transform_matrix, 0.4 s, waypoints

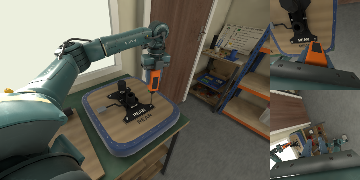R 403 -419 292, 34 54 -77, -33 -70 -64, 24. L 527 284 238, -1 -1 -100, 81 -58 0, 42. Base. Head 38 38. Camera 95 52 557, 62 49 -61, 62 -79 0
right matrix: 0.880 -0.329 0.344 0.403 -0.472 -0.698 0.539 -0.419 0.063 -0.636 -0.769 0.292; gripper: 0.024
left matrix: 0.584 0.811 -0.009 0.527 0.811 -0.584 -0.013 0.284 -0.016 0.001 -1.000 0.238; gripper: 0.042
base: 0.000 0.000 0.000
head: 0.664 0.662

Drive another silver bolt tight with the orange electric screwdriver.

right matrix: 0.880 -0.330 0.342 0.405 -0.471 -0.699 0.538 -0.419 0.061 -0.634 -0.771 0.291
left matrix: 0.591 0.807 -0.019 0.524 0.807 -0.591 -0.002 0.284 -0.013 -0.014 -1.000 0.223; gripper: 0.032
